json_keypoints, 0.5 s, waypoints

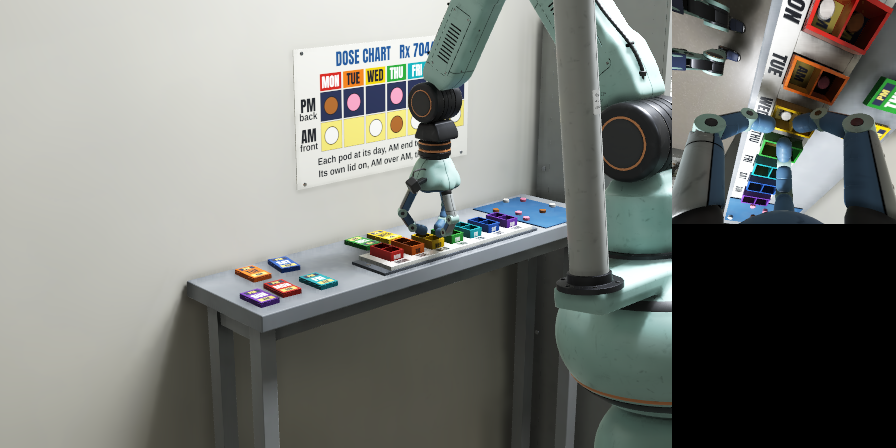R 400 17 886, 1 -1 -100, 99 -16 1, 23, tips 0 -19 132, 17 9 132, -17 10 133. Base. Camera -861 1261 1416, 75 -60 -28, -63 -78 -2
{"arm": {"points": [399.7, 18.3, 1006.2, 379.2, 21.0, 886.0, 421.5, 14.0, 886.3], "thumb": [0.0, -19.2, 132.2], "index": [16.9, 9.5, 132.3], "middle": [-17.0, 9.9, 132.5]}, "base": [0.0, 0.0, 0.000]}

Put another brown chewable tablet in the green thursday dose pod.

{"arm": {"points": [467.7, -164.1, 1012.2, 447.3, -161.4, 892.1, 489.4, -168.4, 892.3], "thumb": [0.0, -18.9, 132.2], "index": [16.3, 9.2, 132.3], "middle": [-16.4, 9.3, 132.6]}, "base": [-0.1, -0.1, 0.000]}
